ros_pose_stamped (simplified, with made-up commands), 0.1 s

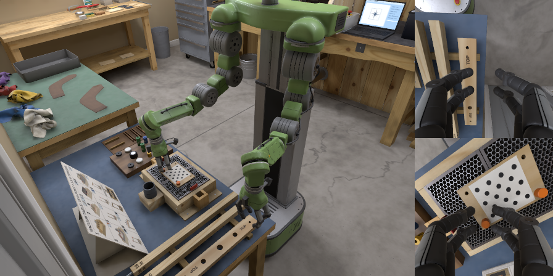R 514 -174 767, -9 5 -99, 49 87 0, 27, tips 19 -22 146, 18 22 147, -18 21 146, -18 -21 146. L 479 330 820, 0 0 -100, 0 100 0, 36, tips 18 26 146, 18 -26 146, -18 -25 147, -18 26 147. Base. Camera 990 748 1663, -50 -63 -60, -75 66 -6
right_pose: {position: {x: 0.5138, y: -0.1743, z: 0.7666}, orientation: {x: -0.255, y: -0.966, z: -0.015, w: 0.050}}
right_gripper: {position: 0.0275}
right_thumb: {thumb_x: 0.0185, thumb_y: -0.0219, thumb_z: 0.1462}
right_index: {index_x: 0.0184, index_y: 0.0216, index_z: 0.1466}
right_middle: {middle_x: -0.0184, middle_y: 0.0213, middle_z: 0.1461}
right_ring: {ring_x: -0.0184, ring_y: -0.0212, ring_z: 0.1461}
left_pose: {position: {x: 0.4791, y: 0.3302, z: 0.8196}, orientation: {x: -0.002, y: 1.000, z: 0.000, w: 0.000}}
left_gripper: {position: 0.0360}
left_thumb: {thumb_x: 0.0185, thumb_y: 0.0260, thumb_z: 0.1465}
left_index: {index_x: 0.0184, index_y: -0.0259, index_z: 0.1464}
left_middle: {middle_x: -0.0184, middle_y: -0.0255, middle_z: 0.1470}
left_ring: {ring_x: -0.0184, ring_y: 0.0259, ring_z: 0.1466}
base: {forward: 0.0000, left: 0.0000, turn_left: 0.000}

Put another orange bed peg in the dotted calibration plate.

right_pose: {position: {x: 0.4993, y: -0.2114, z: 0.7751}, orientation: {x: -0.200, y: -0.978, z: -0.011, w: 0.051}}
right_thumb: {thumb_x: 0.0185, thumb_y: -0.0220, thumb_z: 0.1462}
right_index: {index_x: 0.0184, index_y: 0.0217, index_z: 0.1466}
right_middle: {middle_x: -0.0184, middle_y: 0.0223, middle_z: 0.1461}
right_ring: {ring_x: -0.0184, ring_y: -0.0218, ring_z: 0.1462}
left_pose: {position: {x: 0.4789, y: 0.3304, z: 0.8196}, orientation: {x: -0.002, y: 1.000, z: 0.000, w: 0.000}}
left_gripper: {position: 0.0358}
left_thumb: {thumb_x: 0.0185, thumb_y: 0.0264, thumb_z: 0.1464}
left_index: {index_x: 0.0184, index_y: -0.0260, index_z: 0.1464}
left_middle: {middle_x: -0.0184, middle_y: -0.0256, middle_z: 0.1469}
left_ring: {ring_x: -0.0184, ring_y: 0.0260, ring_z: 0.1466}
